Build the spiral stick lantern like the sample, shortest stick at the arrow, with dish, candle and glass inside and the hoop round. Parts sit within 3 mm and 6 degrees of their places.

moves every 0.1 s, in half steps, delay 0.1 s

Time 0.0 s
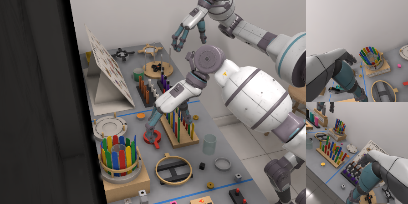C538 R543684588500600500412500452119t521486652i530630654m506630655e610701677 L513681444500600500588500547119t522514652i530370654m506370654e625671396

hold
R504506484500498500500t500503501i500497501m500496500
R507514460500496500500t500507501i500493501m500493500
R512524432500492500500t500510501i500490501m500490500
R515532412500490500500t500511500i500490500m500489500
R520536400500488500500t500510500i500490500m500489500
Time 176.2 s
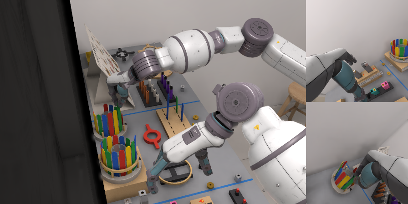C538 R466707511493600506424491565000t521547652i526564655m509556578e597650536 L517666382500600500596500527119t522514652i530370654m506370654e614663315

R495518502t502511497i501490497
hold
hold
hold
R500500500
Rt502508497i501492497
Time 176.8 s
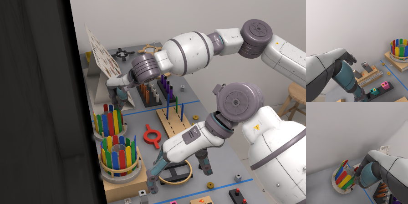C538 R465710511493600506424491565000t521547653i525564655m509556578e596651536 L517666382500600500596500527119t522514652i530370654m506370654e614663315

R503506499t501503499i501497499
R504510495t500499500i500501500
R504510495
R503506497t500499500i500501500
R503504499t500499500i500501500
Rt500497500i499503500
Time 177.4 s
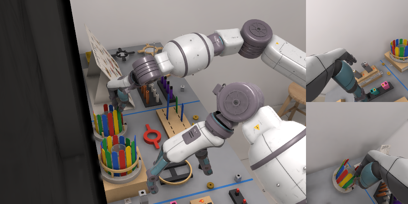C538 R466711510493600506424491565000t521545653i525566655m509556578e596651536 L517666382500600500596500527119t522514652i530370654m506370654e614663315

R500498500t500493500i498509500m500499504
R500492500t500492500i498511500m500500507
R500476500t500495500m500499505
R503462499m500499508
R520458497497494501500t501501500m500499506
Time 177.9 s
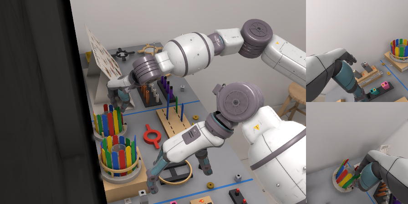C538 R466709510493600506424491565008t521538653i523577655m509555584e597650536 L517666382500600500596500527119t522514652i530370654m506370654e614663315

R543468493497486501500m500500506
R574488492496478500500
R595504488494472500500m500500503
R608514487492468499500m500500502e581538601
R609516485492466499500e580552596
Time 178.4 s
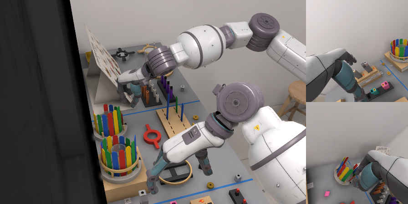C538 R482704507492600501415492552007t522539653i523578655m509554592e612652554 L517666382500600500596500527119t522514652i530370654m506370654e614663315

R609516485490466498500
R610516483490466498500
R612516484490466498500
R612516484490466498500
R609516485491464496500
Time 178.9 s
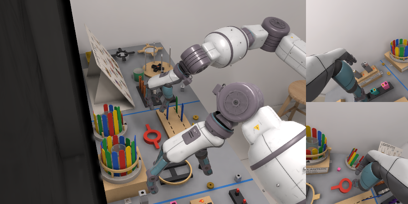C538 R509708502492599492403494525007t522539653i523578655m509554593e632668574 L517666382500600500596500527119t522514652i530370654m506370654e614663315

R607518484493464497500
R603516484493468497500
R595518488493472497500
R570522491493478497500
R543528493494484498500
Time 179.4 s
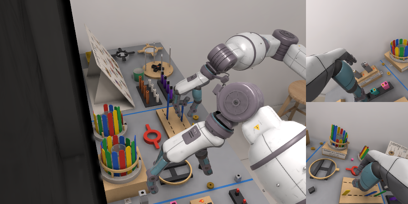C538 R535712498495599485400495499007t522539653i523578655m509554593e648687584 L517666382500600500596500527119t522514652i530370654m506370654e614663315

R519522495
hold
hold
hold
R502514501t500501500i501497500
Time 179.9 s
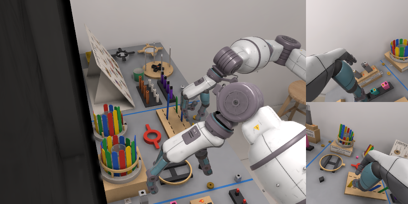C538 R539715497497598483400496494007t522539653i523578655m509554593e650690584 L517666382500600500596500527119t522514652i530370654m506370654e614663315

R502528501t500504500i501494500
R501538503
R499536502t500504500i501494500
R500528500t500504500i501494500
R501518498i501494500
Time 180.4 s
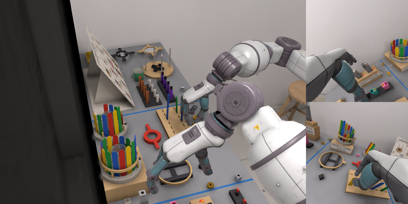C538 R539722498497598483400496494000t522543653i525571655m509554593e652693585 L517666382500600500596500527119t522514652i530370654m506370654e614663315

Rt499504500i500495499
R500500500t500504500
R500484500t500504500i500498500
R500470500t501502499i501496499m500500499
R500460500t501506498i502491497m500500496
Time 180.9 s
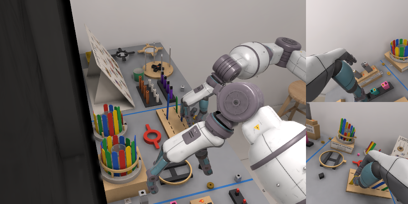C538 R539722497497598483400496494000t521547653i525567655m509554593e651692585 L517666382500600500596500527119t522514652i530370654m506370654e614663315

R495454502500502500500t501510496i502487495
R473450509500510500500i501490496m500500496
R448448516500518500500t501511496i501490496m500500496
R422452523502528501500i502490497m500500496
R403460528502534501500m500500496e444428472
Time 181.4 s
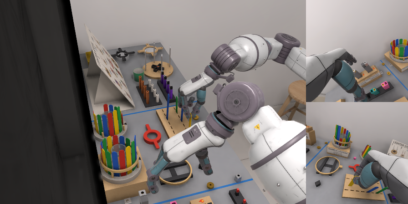C538 R532710500496598483400496502000t521547652i525564654m509554587e645682582 L517666382500600500596500527119t522514652i530370654m506370654e614663315

R393466531502538501500m500500496e440428466
R393468531502540501500e435428457
R393466531501540503500m500500496
R393466531501540503500
R393468531501538503500
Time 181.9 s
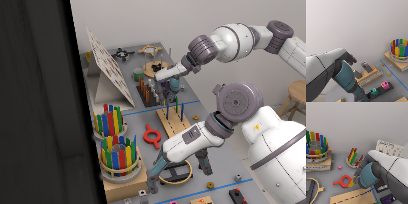C538 R506701508491598485406496535000t521547652i526564655m509554581e629664571 L517666382500600500596500527119t522514652i530370654m506370654e614663315

R393468531503538503500m500501498
R393468533503540503500
R393468533503540503500e424452419
R391468530501540503500e421464411
R391470530501540503500
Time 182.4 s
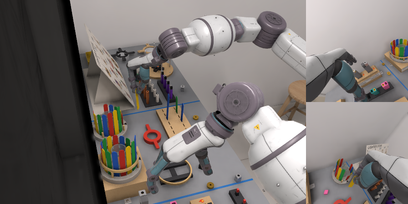C538 R478692517486598490423495564000t521547652i526564655m509555578e610650552 L517666382500600500596500527119t522514652i530370654m506370654e614663315

R391470532504540501500
R393474531504538501500
R401496528503534503500
R413520526503532503500
R432552520503526503500t502510497
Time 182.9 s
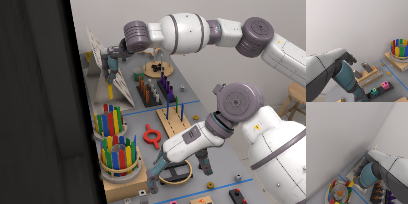C538 R453687525483598495447495585000t521547652i526564655m509555578e588649520 L517666382500600500596500527119t522514652i530370654m506370654e614663315

R456582513504516501500
R479598509504508501500
R493588506
R500568504
R502554501
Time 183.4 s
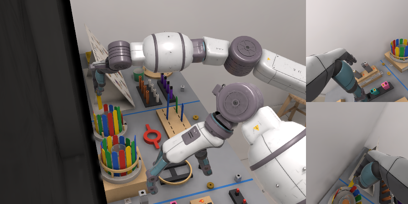C538 R445706527482598498456494590000t521547653i526564655m509555578e582659515 L517666383500600500596500527119t522514652i530370654m506370654e614663315

R500538500
hold
R500504500
hold
Rt503511497
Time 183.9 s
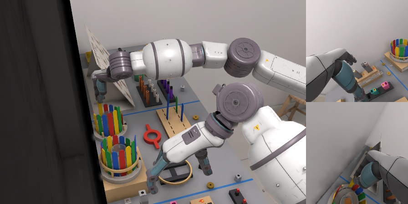C538 R445712527482598499456493590000t521547653i526564655m509555578e582660516 L517666382500600500596500527119t522514652i530370654m506370654e614663315

hold
R500502500
R500510500501500503500
R501518503
R501524503
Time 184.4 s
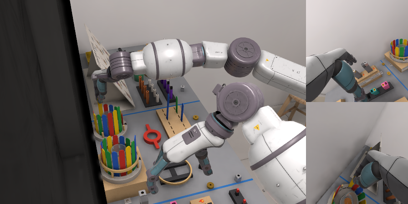C538 R445714527481598499456492589000t522547653i526564655m509555578e583660518 L517666382500600500596500527119t522514652i530370654m506370654e614663315

R500524504
R499522502
R497520503
R497518503
R497518503
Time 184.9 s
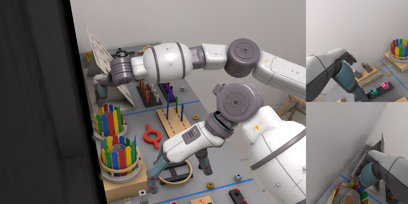C538 R444719528481598499456492589000t522547653i526564655m509555578e582663518 L517666382500600500596500527119t522514652i530370654m506370654e614663315

R497512503
hold
R500500500
hold
R502500501t502508497i501492497
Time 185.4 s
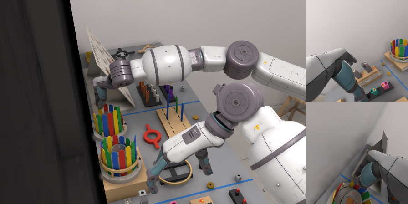C538 R444721528481598499456492589000t522547653i526564655m509555578e582664518 L517666382500600500596500527119t522514652i530370654m506370654e614663315

R503504499t501503499i500497499
R504508500t500499500i500501500
R505510498
R504508500t500499500i500501500
Ri500501500
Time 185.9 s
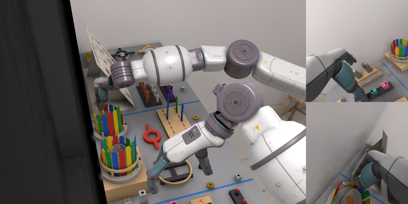C538 R445723528481598499456492589000t522545653i526565655m509555578e583664519 L517666382500600500596500527119t522514652i530370654m506370654e614663315

Rt501497500i500503500
R499498497t500493500i499509500m500499504
R499492497t500492500i498511500m500500507
R500476500t499495500m500501509
R500456500m500500506
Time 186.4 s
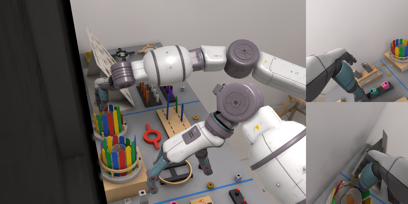C538 R445722528481598499456492589004t522539653i525573655m509555582e583663519 L517666382500600500596500527119t522514652i530370654m506370654e614663315

R500436500t500501500m500501504
R500424500m500500503
R502408501m500500503
R502396501
R509388499500496500500m500500502
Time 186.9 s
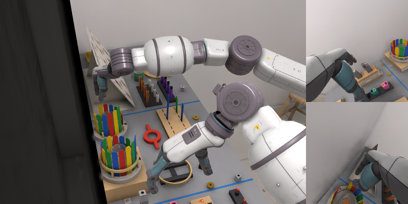C538 R445703528481598499456492590008t521538653i524577655m509555590e583655516 L517666382500600500596500527119t522514652i530370654m506370654e614663315

R521392502500492500500m500500502
R548418510501482498500m500499502
R571448517501474498500
R590482522500466500500
R602508521498462499500e603512652
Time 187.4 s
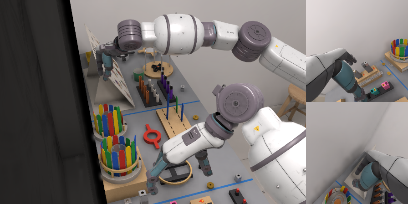C538 R456682530482598497444492583007t521538653i524577655m509554593e597645533 L517666382500600500596500527119t522514652i530370654m506370654e614663315

R607524518498458499500
R607528516497458497500
R606528516497458497500
R605528518497458497500
R607528518497458497500
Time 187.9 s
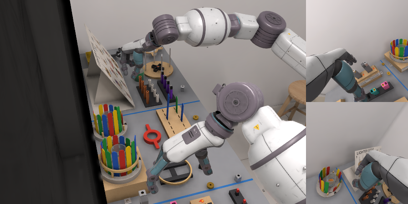C538 R482688534484598491419492558007t521538653i524577655m509554593e623657565 L517666382500600500596500527119t522514652i530370654m506370654e614663315

R607528518497458497500
R607528518497458497500
R604530519497458497500
R602534519497458497500
R599542517498458495500
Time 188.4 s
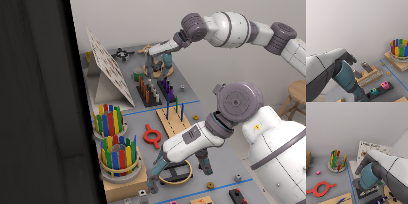C538 R509695538489598486404493526007t521538653i524577655m509554593e644680582 L517666382500600500596500527119t522514652i530370654m506370654e614663315

R583558513500462496500
R563576510499464497500
R538578506499472497500
R518566503497480497500
R504542500499490497500
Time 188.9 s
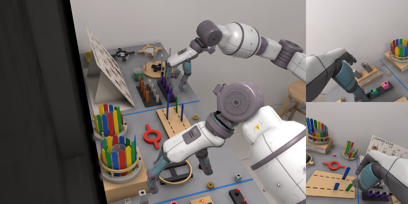C538 R526710541495598483400495497007t521538653i524577655m509554593e656699586 L517666382500600500596500527119t522514652i530370654m506370654e614663315

hold
hold
hold
R501514503i500499500e506498502
R503530503t500503500i500495500
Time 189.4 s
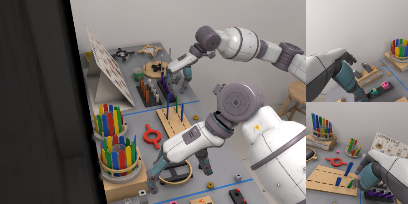C538 R526714540497598483400496494007t521538653i524577655m509554593e656699586 L517666382500600500596500527119t522514652i530370654m506370654e614663315

R503540503t500504500i500494500
R502538501t500504500i501494500
R502530501t500504500i501494500
R500520500t500504500i501494500
Rt500504500i501494500
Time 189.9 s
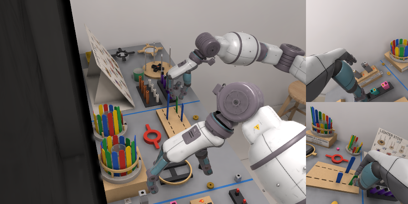C538 R527723541497598483400496494000t522543653i525569655m509554593e659702587 L517666382500600500596500527119t522514652i530370654m506370654e614663315

R500500500t499504500
R500484500t500504500
R500472500t500501499i500497499
R500462500t501505498i501492497m500500497
R498458499t501509497i502488496m500499496
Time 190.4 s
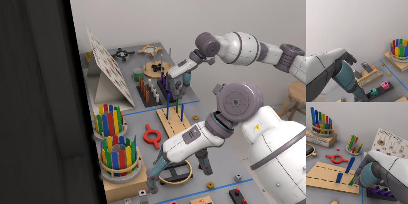C538 R527720541497598483400496494000t521546653i525565655m509554593e658701586 L517666382500600500596500527119t522514652i530370654m506370654e614663315

R488446497500502500500t501511496i502489496
R474438494500506500500m500500496
R445438487500514500500m500500496
R419448481500522500500m500500496
R402458476502526501500m500500496
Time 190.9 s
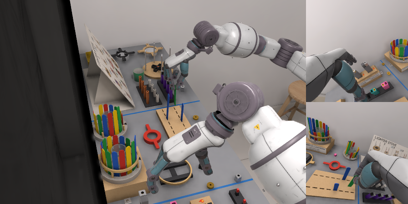C538 R519705540496598483400496501000t521547652i526564655m509554586e648687584 L517666383500600500596500527119t522514652i530370654m506370654e614663315

R397466477502528501500
R397468477501528503500m500500496
R397470477501528503500e422418446
R397470477501528503500m500501497
R395470476501528503500
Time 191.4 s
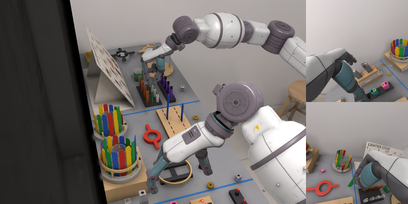C538 R493696534492598484403496524000t521547652i526564655m509554581e628664571 L517666382500600500596500527119t522514652i530370654m506370654e614663315

R395470476501528503500
R395470476501528503500t502511497m500501499
R395470476501528503500
R395470478503528503500
R393474477503530503500
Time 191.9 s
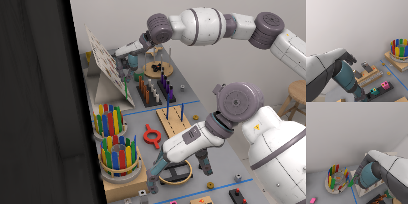C538 R467688528488598487411496546000t522547653i526564655m509556579e606649547 L517666382500600500596500527119t522514652i530370654m506370654e614663315

R395482478503530503500
R404512477501526503500
R417546480503522503500
R443580491503516503500
R471594497
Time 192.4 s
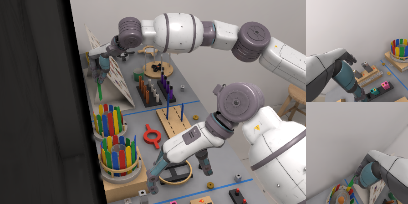C538 R443690523485598490424494564000t522547653i526564655m509556579e586652519 L517666382500600500596500527119t522514652i530370654m506370654e614663315

R491588505
R500572504
R502554501
R501544498
R500526500
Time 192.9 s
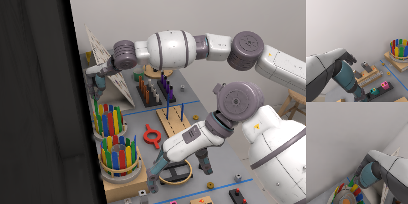C538 R441709523483598491425493565000t522547653i526564655m509556579e586658523 L517666383500600500596500527119t522514652i530370654m506370654e614663315

hold
hold
hold
R500500500
hold
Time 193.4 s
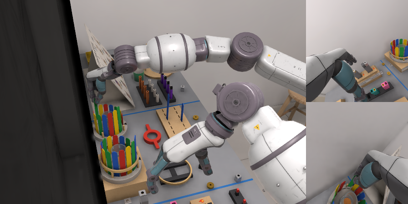C538 R441711523483598491425493565000t522547653i526564655m509556579e586658523 L517666382500600500596500527119t522514652i530370654m506370654e614663315

R500506500
R503514503
R505522504
R503524503
R500524500
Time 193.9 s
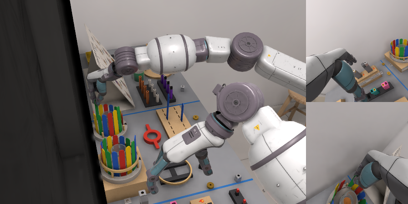C538 R442714524483598491425493565000t522547653i526564655m509556579e586659524 L517666382500600500596500527119t522514652i530370654m506370654e614663315

R497520501
R496520500
R495518502500502500500
R495516502
R497508501
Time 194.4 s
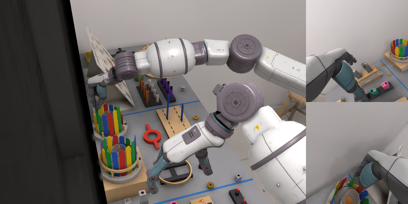C538 R441719524483598492425493566000t522547653i526564655m509556579e585661524 L517666382500600500596500527119t522514652i530370654m506370654e614663315

hold
hold
hold
hold
R500504500t501505498i500495498
R500510500t500499500i500499500
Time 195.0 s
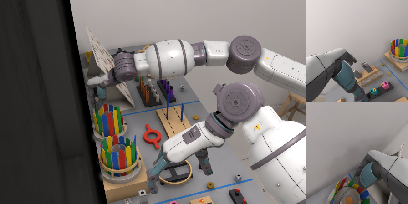C538 R441720524483598492425493566000t522547653i525564655m509556579e585662524 L517666382500600500596500527119t522514652i530370654m506370654e614663315

R500510500i500501500
R501508498
Rt500499500i500501499
R502502501i499506501
R501498503t501497499i499512501m500500501
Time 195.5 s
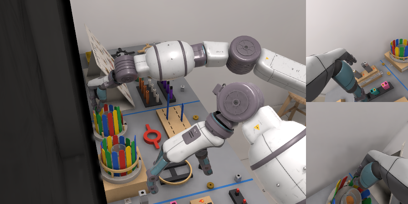C538 R441722524483598492425493566000t521543653i525563655m509556579e585662524 L517666382500600500596500527119t522514652i530370654m506370654e614663315

R499494502t501492499i498521500m500499506
R500476500t501492500i498518500m500500507
R503460499500498500500t500496501i499506499m500501506
R520452499500494500500t500501501i500498500m500501505
R542456503503488499500i500495500m500500503e537474553
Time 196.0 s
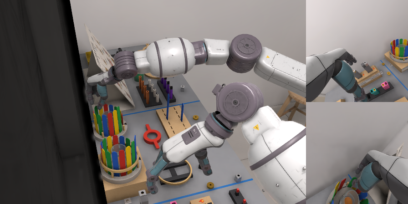C538 R442715524484598491424493565011t522537653i524580655m509556587e587659525 L517666382500600500596500527119t522514652i530370654m506370654e614663315

R572466509505478498500m500500503e566472590
R595474509507472498500m500500503e585480613
R610480511505468498500t499500500
R612480510505466498500
R610482509506466496500m500499502
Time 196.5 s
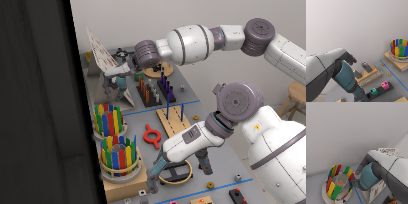C538 R462709526486599494413490548008t522538653i523577655m509556591e603655546 L517666383500600500596500527119t522514652i530370654m506370654e614663315

R611484507506466496500
R610482509506464496500
R612482510506464496500
R612482510506466496500
R612482510507466494500
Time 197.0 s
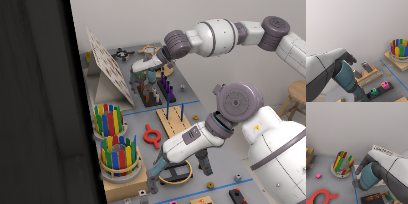C538 R493704528489599497402489516007t521538653i523577655m509555593e630665572 L517666382500600500596500527119t522514652i530370654m506370654e614663315

R606484509507468494500
R596486508506470496500
R572502507504478495500
R547514506502486494500
R521516502501492496500
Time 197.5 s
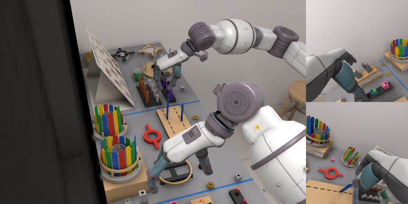C538 R514702529491600499401491495007t521538653i523577655m509555593e644680582 L517666382500600500596500527119t522514652i530370654m506370654e614663315

R506508500
hold
hold
hold
hold
R500514500t500504500i500495500
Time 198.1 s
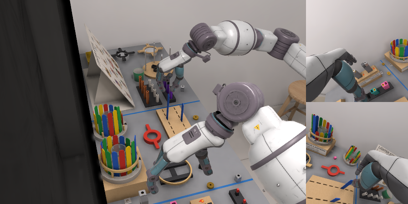C538 R515703530492600500401492493007t521538653i523577655m509555593e645681582 L517666382500600500596500527119t522514652i530370654m506370654e614663315

R500526500t500505500i501494500
R499536502t500505500i501493500
R499536502t500505500i501493500
R500528500t500505500i501494500
R500518500t500505500i501495500
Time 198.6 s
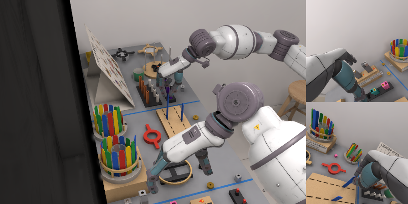C538 R515711530492600500401492493000t521545653i525568656m509555593e646684583 L517666382500600500596500527119t522514652i530370654m506370654e614663315

R500508500t500505500
R500502500t500501499i500497499
R500486500t501505498i501493498m500500499
R500472500t501510496i501490496m500499496
R500462500t502514495i502490496
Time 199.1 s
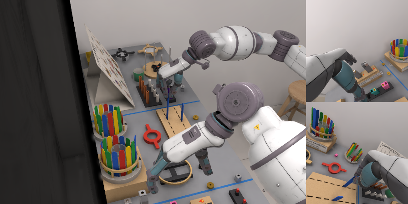C538 R515709530492600500401492493000t521547653i525564655m509554591e646683583 L517666382500600500596500527119t522514652i530370654m506370654e614663315

R498456499t502513496m500500496
R493444497500502500500i502489496m500500496
R483434493500504500500m500500496
R460428487500510500500e459436473
R437430480500516500500m500500496e444422461
